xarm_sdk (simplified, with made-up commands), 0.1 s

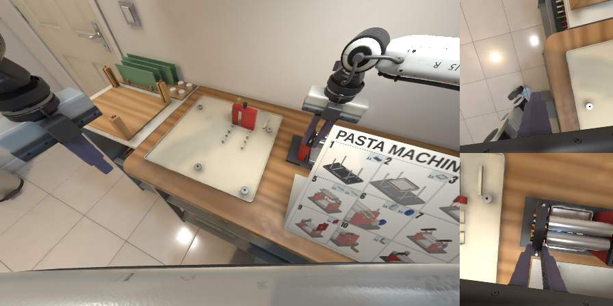R 476 -261 107, 1 -1 -100, -44 -90 1, 19. L 352 292 168, 0 -1 -100, 86 -50 0, 0. Base. Camera 144 -1 488, 61 -1 -80, -2 -100 0
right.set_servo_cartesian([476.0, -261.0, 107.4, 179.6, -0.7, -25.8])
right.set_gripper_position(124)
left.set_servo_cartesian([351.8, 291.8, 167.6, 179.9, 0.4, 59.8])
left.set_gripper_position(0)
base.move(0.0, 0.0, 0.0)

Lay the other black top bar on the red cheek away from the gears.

right.set_servo_cartesian([475.8, -260.9, 105.4, 179.7, -0.7, -25.8])
right.set_gripper_position(0)
left.set_servo_cartesian([351.8, 291.9, 167.6, 179.9, 0.4, 59.9])
